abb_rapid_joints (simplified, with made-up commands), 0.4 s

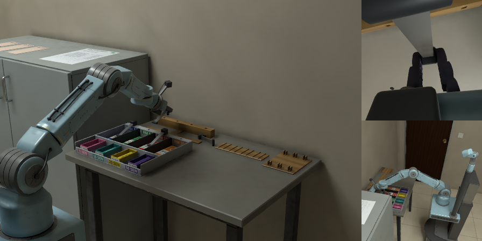R joints -5 58 17 64 -101 22 -96, 867 145 106, 85 1 -53, -1 100 0, 20. Torso joints 444. Base. Camera -616 -1133 724, 73 60 -32, 63 -78 -1
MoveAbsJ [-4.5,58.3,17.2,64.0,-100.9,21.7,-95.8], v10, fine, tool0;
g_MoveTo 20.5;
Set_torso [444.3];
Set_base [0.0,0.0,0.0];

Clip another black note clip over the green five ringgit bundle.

MoveAbsJ [-4.0,52.1,17.3,77.8,-120.5,24.4,-74.8], v150, fine, tool0;
g_MoveTo 0.0;
Set_torso [445.1];
Set_base [0.0,-0.1,0.0];
